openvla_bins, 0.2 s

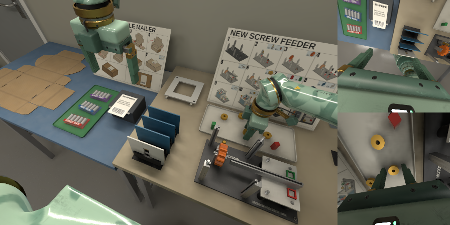R 294 71 612, 0 65 76, -39 71 -59, 42. L -138 -101 412, 0 65 76, 92 30 -25, 110. Base. Camera 1383, 0 -65 -76

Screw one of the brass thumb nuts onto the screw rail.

127 128 128 128 128 128 5 128 128 128 128 128 128 255 128 128 128
